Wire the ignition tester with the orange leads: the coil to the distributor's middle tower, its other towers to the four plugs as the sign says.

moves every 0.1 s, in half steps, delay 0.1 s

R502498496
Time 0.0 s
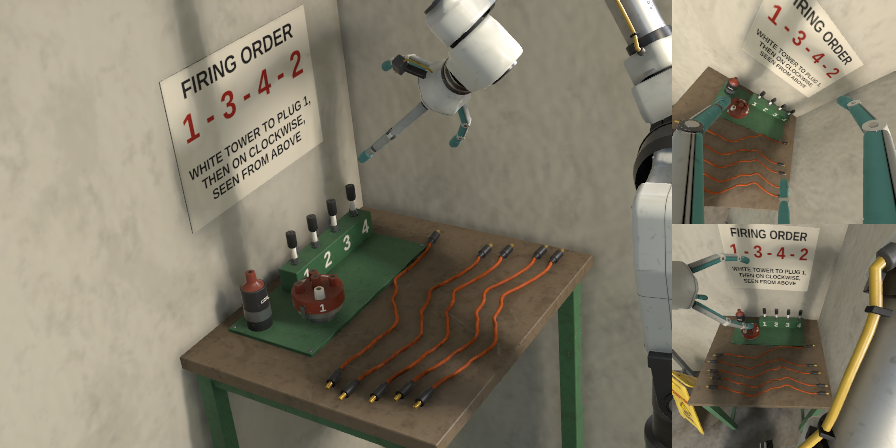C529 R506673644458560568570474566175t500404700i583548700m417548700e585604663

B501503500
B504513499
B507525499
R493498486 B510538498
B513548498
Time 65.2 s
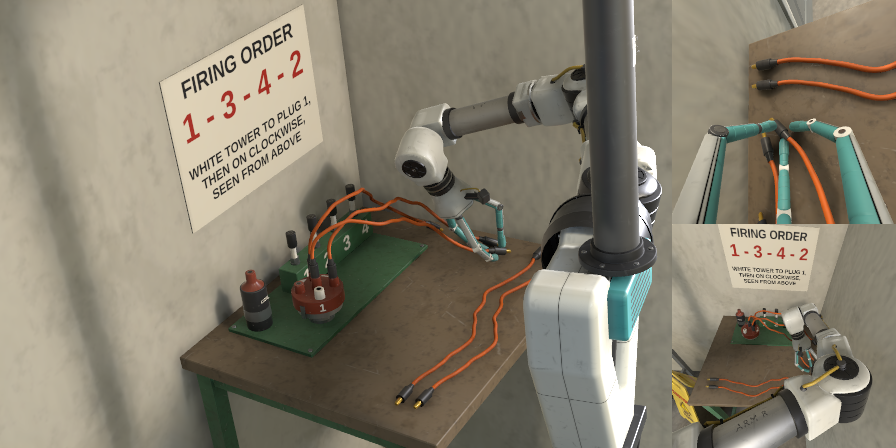C529 R546776706546587517419549468022t500481699i514508699m485509699e589678659

Ri496498500m503498500
Ri496498500m504498500
Ri496498500m504498500
Rt500501500i499499500m501499500
Rt500506498i493496497m506496497
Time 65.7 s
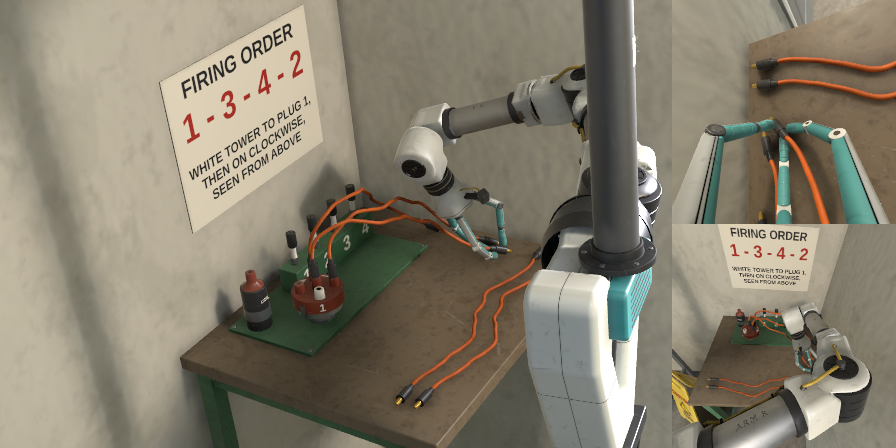C529 R546776706546587517419549468017t500477699i509505700m490506700e588678659

Rt500511497i488493495m512493495
Rt500513496i485491493m515492493
hold
Rt500511497m513492494
hold
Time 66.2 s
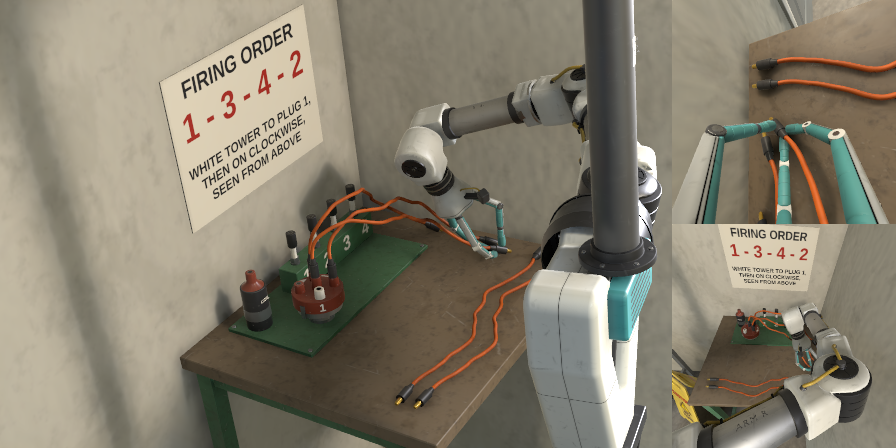C529 R546776706546587517419549468012t500480699i507505699m492505698e588678659

hold
R502492496500498500500
R502486496500494500500t500510497i488492494m511493495
R500474496496488500500
R496462496494482498500i489492495
R488448497492474498500
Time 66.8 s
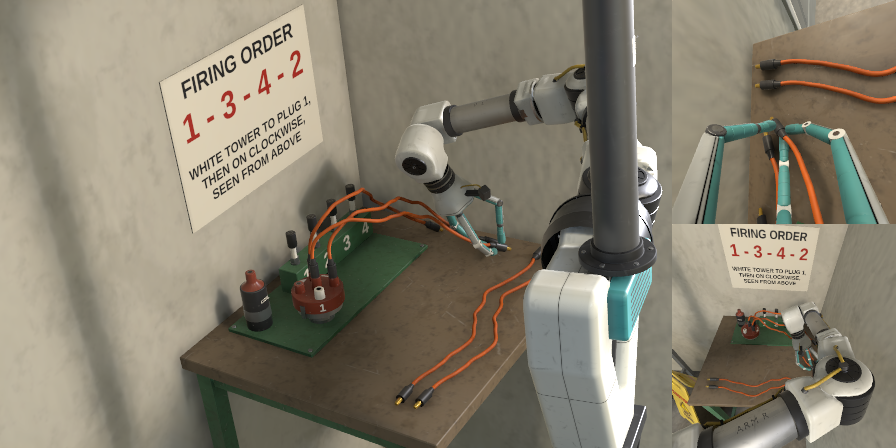C529 R546774706545587518420549464012t500480699i506504698m492505698e590678659

R480436495490466499500
R470426494488460497500
R464420494488456497500
R456416494490454497500m510494496
R454416494490454497500i490492496
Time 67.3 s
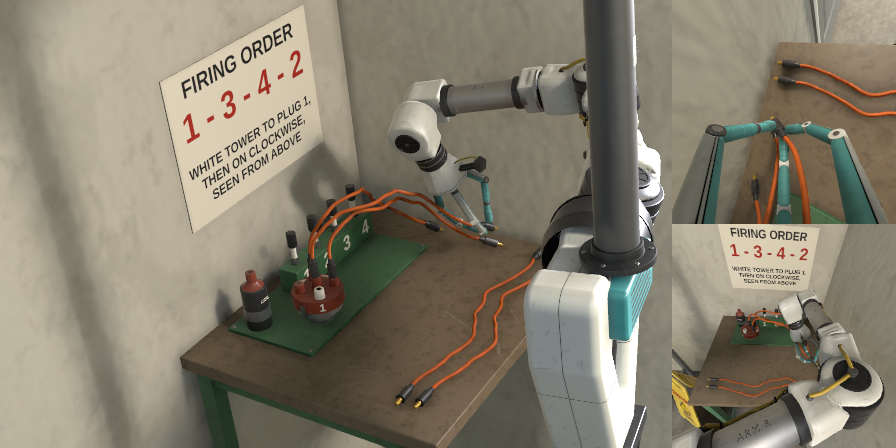C529 R540761706541588523433546441012t500480699i506504698m492505698e592676658

R452418492490454495500
R452420492490452495500
R450424493490452495500
R450428495492452494500e478476501
R450434495492452492500e472472501
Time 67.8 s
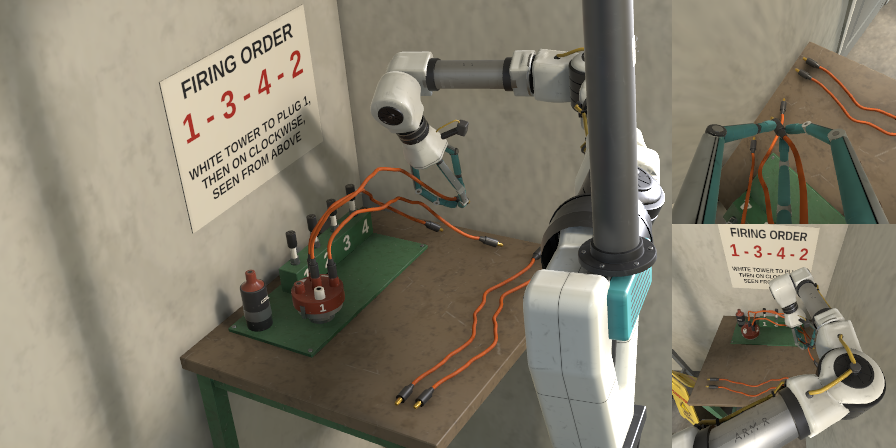C529 R530746706535589528456542421012t500480699i507504699m492505698e590672658

R448440495494452492500
R446444495494452492500
R446446495494452492500
R446448495494454492500
R444448493496452492500
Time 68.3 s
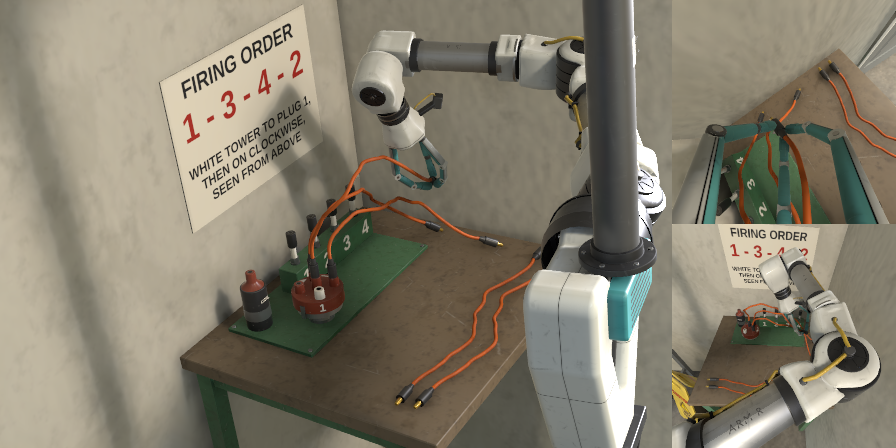C529 R518733706529589535492539408012t500480699i507504699m492505698e584667659

R446448493496452492500
R446448493498452492500
R446450493497454490500
R444454493497454488500
R441460489497454486500e464472494
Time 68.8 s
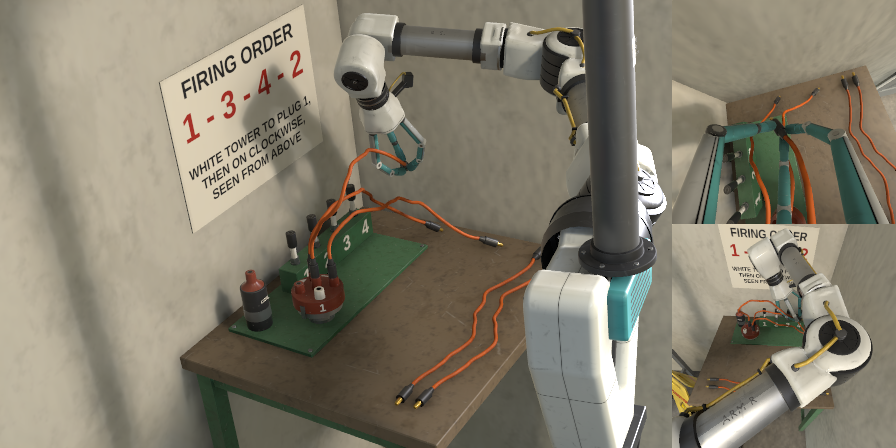C529 R507724706522589540523536409012t500480699i507504699m492505698e578662658

R439464485495452486500
R439470481495454484500
R439474479495454484500
R437478477497454484500
R437480477497454482500
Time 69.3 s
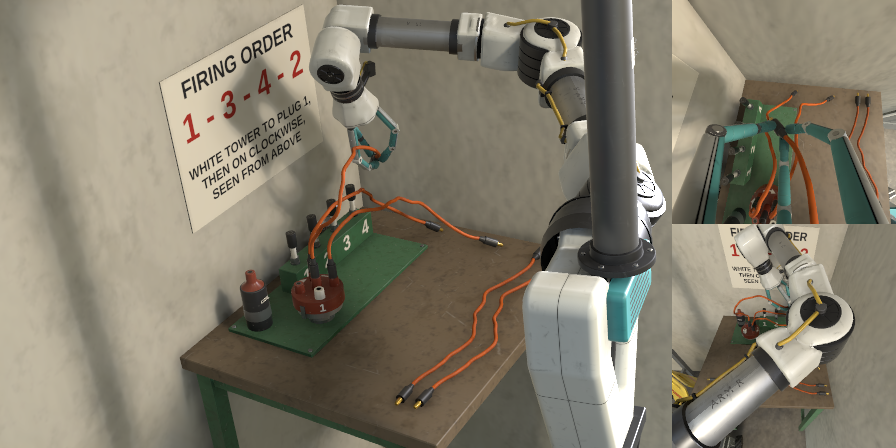C529 R492717704517588544558527423012t500480699i507504699m492505698e569657657

R437480477497454482500
R437480477497456482500
R437480477497456482500
R437480475497456482500
R437482475497454482500
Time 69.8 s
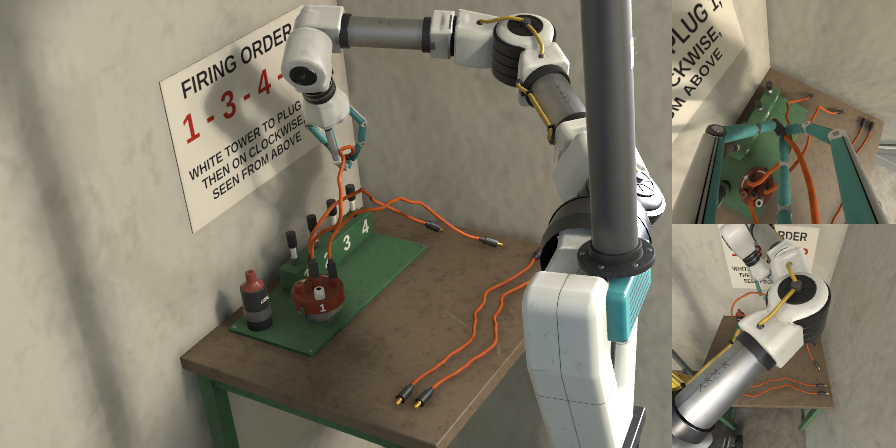C529 R478713700514587547583516446012t500480699i507504699m492505698e558653655

R439484473497454480500
R442488471497456480500
R446490469497456480500
R450494467495456478500
R454498462495456478500
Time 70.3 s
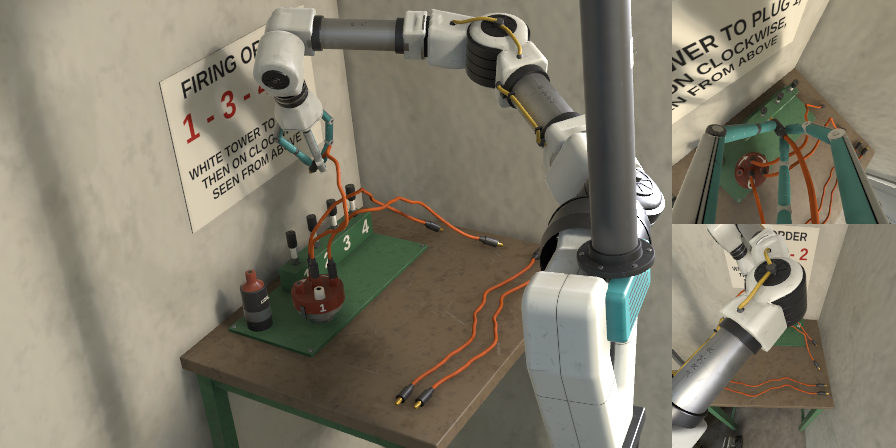C529 R465711695511587548597502475012t500480699i507504699m492505698e547650652

R456502460495458478500i489492494m509494496
R458504458495458478500
R458504460497458476500
R458504458497458476500
R458504460495458476500
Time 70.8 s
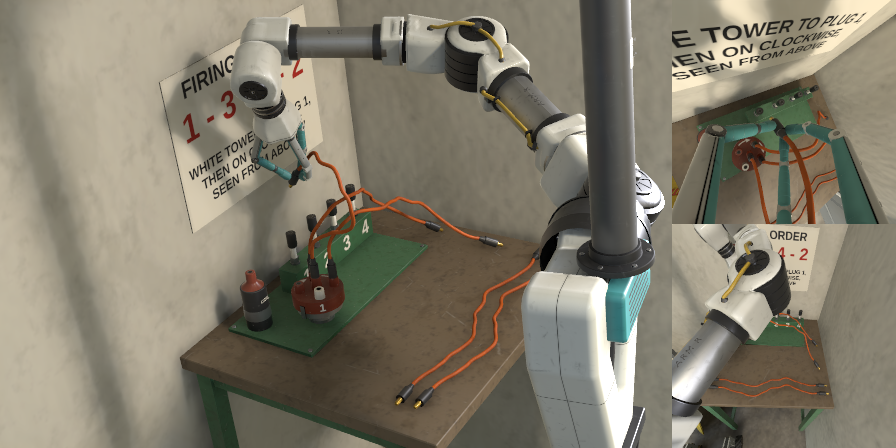C529 R456712687511587548599484506012t500480699i507504698m492505698e538649648

R458504458495458476500e457494476
R458504458495456476500e457496476
R458504460495456478500
R460508462495458478500
R462512464495458478500
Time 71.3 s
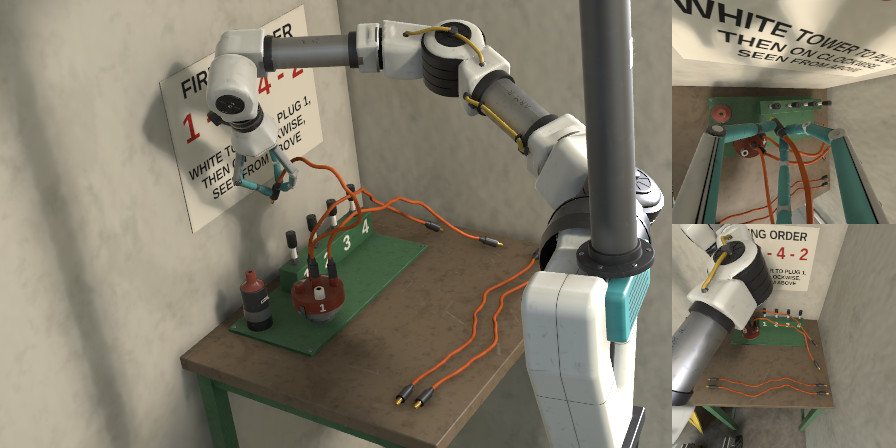C529 R447713680511587548589470534012t500480699i507504698m492505698e529648643

R462516466495458476500
R464518470495458476500
R464524472495458476500
R467528474495458478500
R467528474495456478500
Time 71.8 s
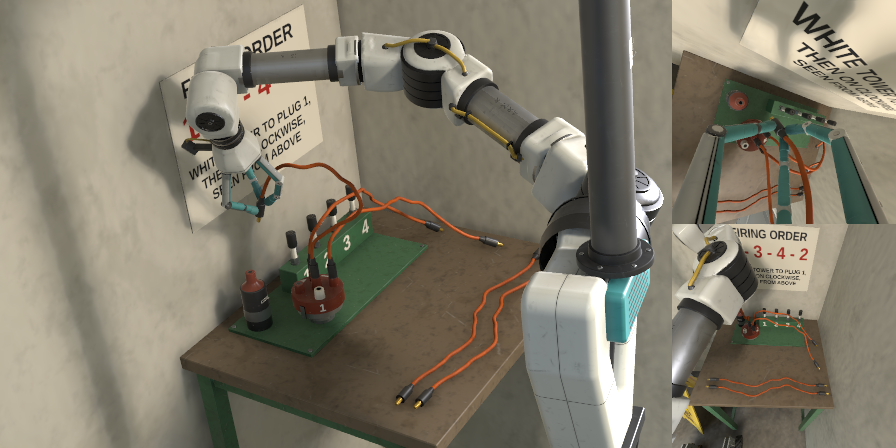C529 R439717674511587548569458559012t500480699i507504698m492505698e521650639

R469528474495456478500
R471528473495458478500
R473530475497462478500i490492496m509494497
R477534479497466482500
R481538483497472484500
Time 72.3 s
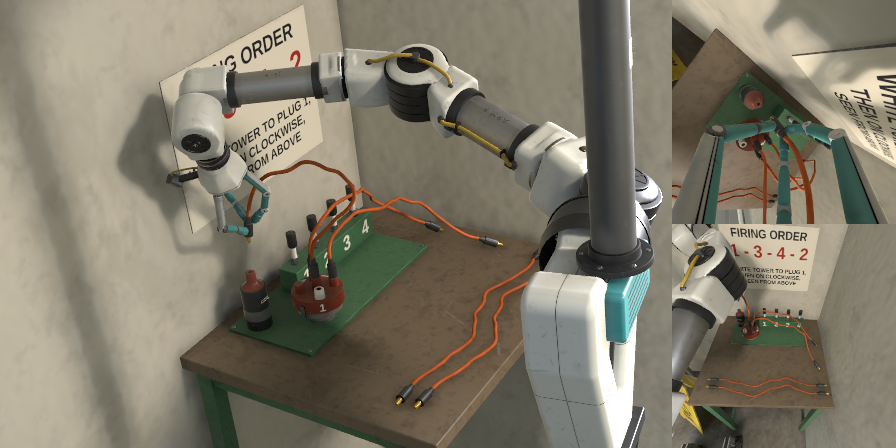C529 R432725669511587548537452579012t500480699i507504698m492505699e514654635

R487540489497480490500
R494542492498486492500
R498538494500490496500
R498532496500494498500
R500522496
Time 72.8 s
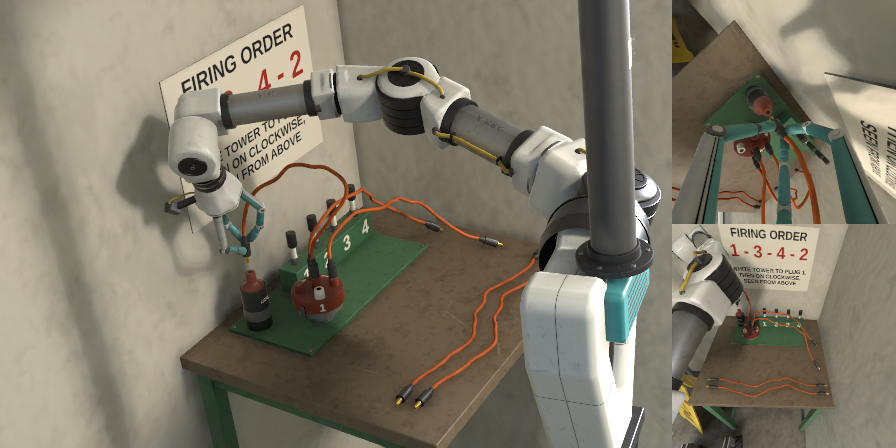C529 R429733667511587548523451584012t500480699i507504699m492505699e511658634

R502514498
hold
hold
R502498496
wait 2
R500498496506500498500
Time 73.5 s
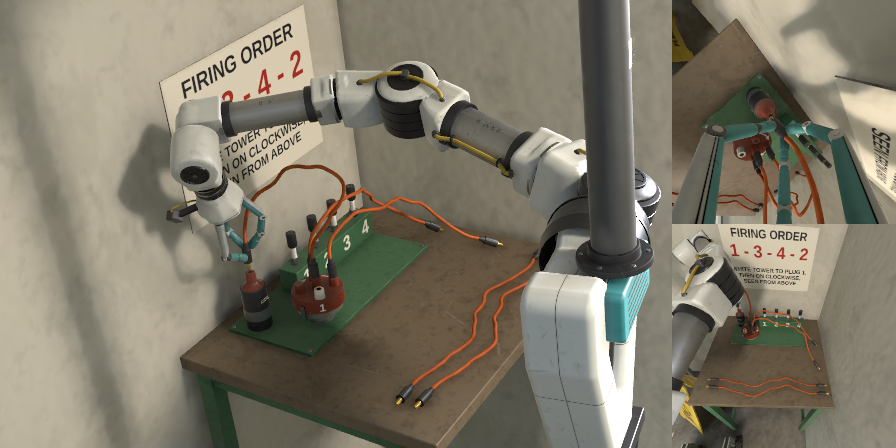C529 R429736667511587548523451584012t500480699i507504699m492505699e510660634

R498500496510500495500
R498502494514500493500
R498502492514500493500
R500500494512500495500
hold
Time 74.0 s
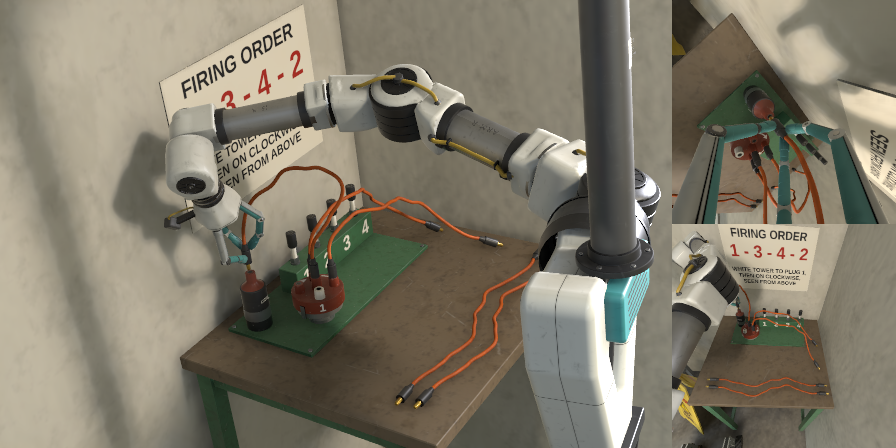C529 R429737667513584552521446582012t500480699i507504699m492505699e508660631

hold
hold
R502500498
R502504498
R504506498
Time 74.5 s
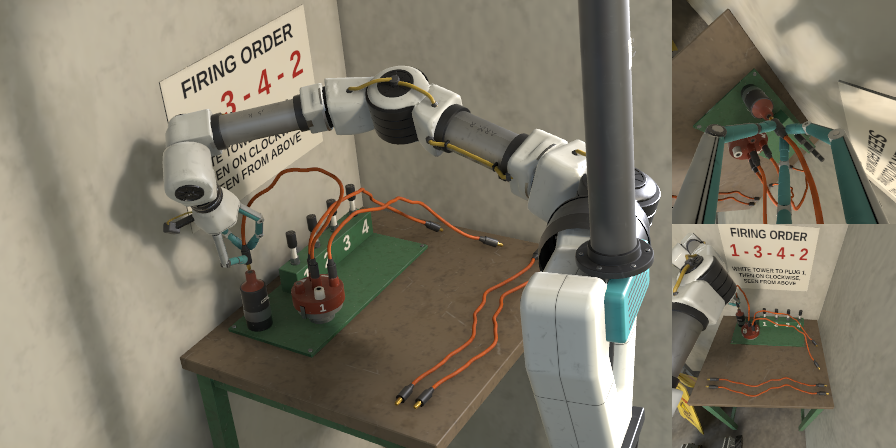C529 R429737668514582556520443579012t500480699i507504699m492505699e507660630

R504508498
R504508498
R502508496
R502508496
Ri489491495m508492496
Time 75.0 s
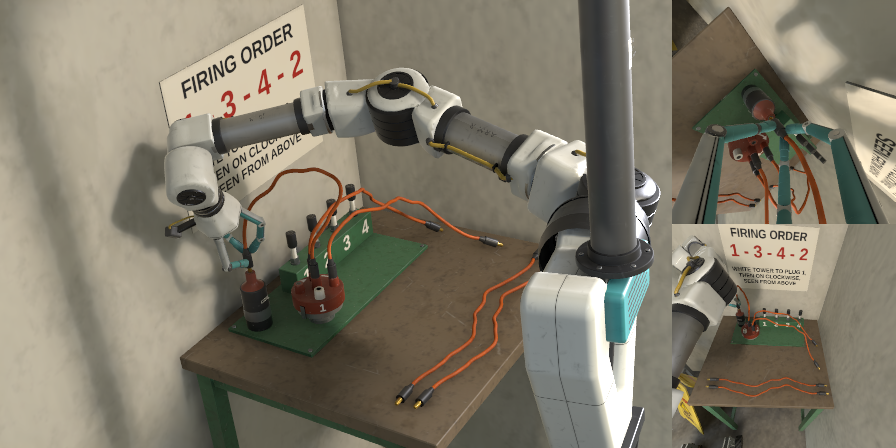C529 R429739668514582556520443579012t500480698i507505699m492505699e507661631

R502504498
hold
hold
hold
R502506498t500517495i481486490m517487492
R502510498t500525490i471480483m527481485
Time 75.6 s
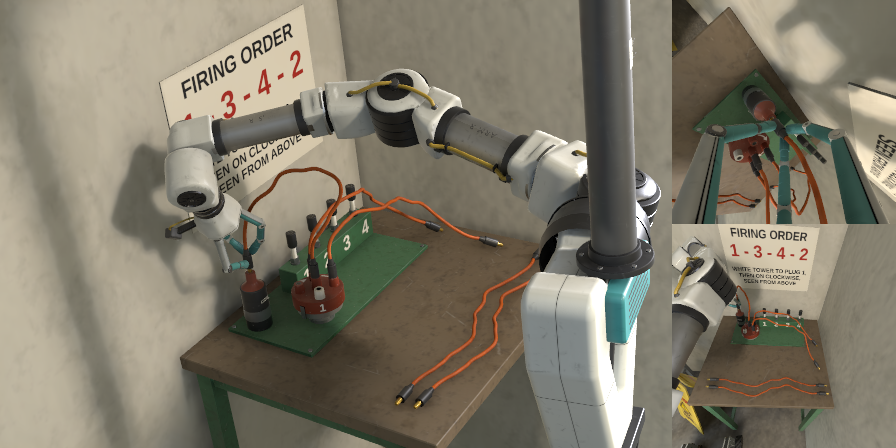C529 R429740667514582556520443579012t500480698i507505699m492505699e507661631

R502518496t500526490i470480482m528481484
R502524496i471479483
R500528494m527480484
R502532494t500522492i472477483m527478484
R500534494
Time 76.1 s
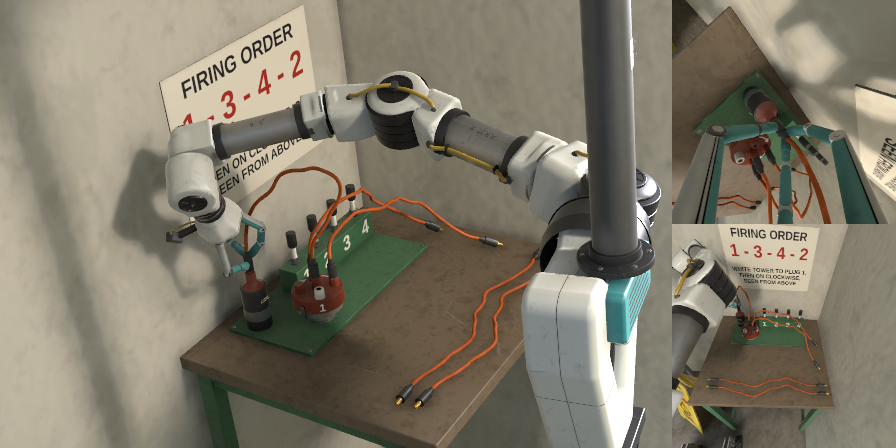C529 R429741667514582556521442579010t500483697i505507698m494507698e506663631

R500534494i471479483m529480483
hold
hold
hold
hold
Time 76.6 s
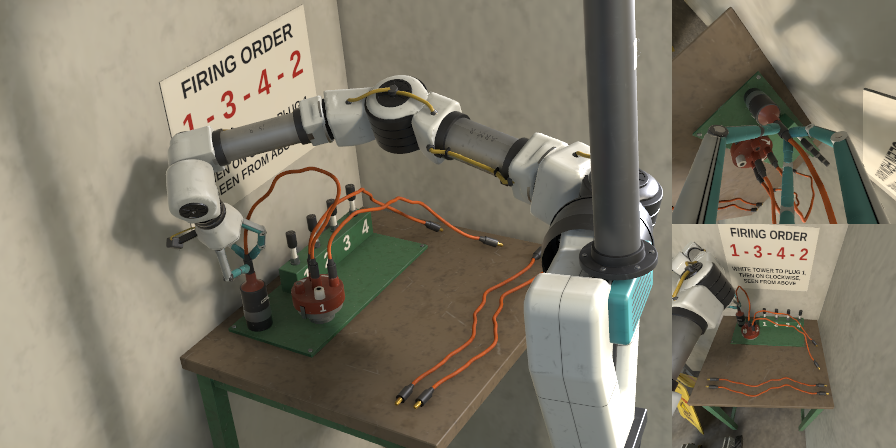C529 R429744667514581557521442578012t500487696i505511698m494511698e505664630

R502516500
R504508502
R504500504
R504494504t500514495i478481488m522482489
Rt500506498i492494497m508495497
Rt500501499i501502500m500502500
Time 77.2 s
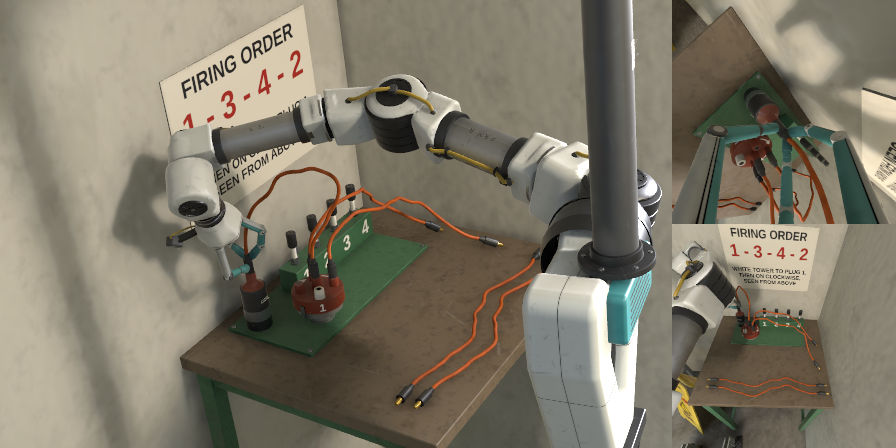C529 R429743667514582556520442579011t500485696i505508698m494509698e506663630

R504498500t500501499i501503500m499503500
Rt500501499i502503500m499503500
Rt500500499m498502500
Rt500499500i503502500m497502500
Rt500499500
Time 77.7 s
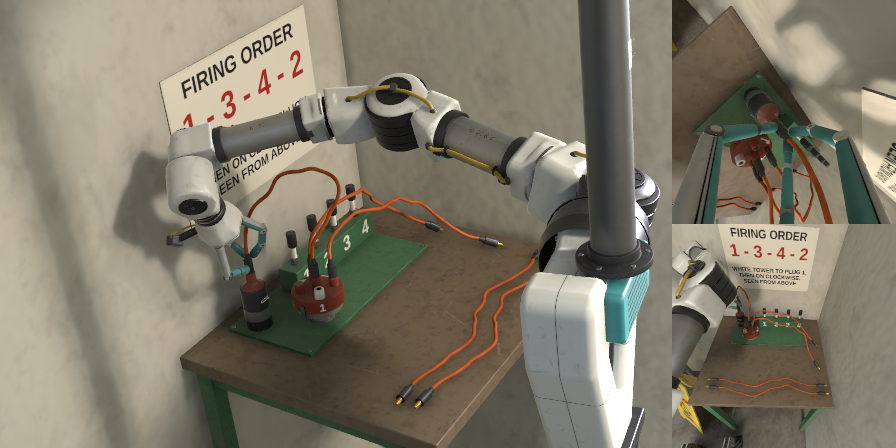C529 R429743667514582556520443579018t500482696i507512698m492512698e506663631

hold
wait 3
R502494496
R499488490
R497478478
R494468464498500500500
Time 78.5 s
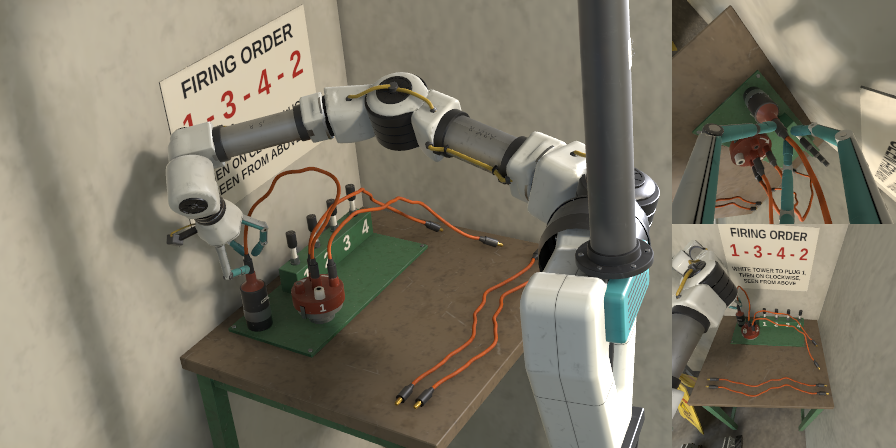C529 R429743667514582556520443579022t500480696i509513698m490513698e506663631

R491456446496500502500t500498501i506501501m494501501
R492448432494500502500t500497502i509500501m492500501
R504448422490502507500t500497503i509499501m492499501
R522454419485502511500
R548466427477504515500
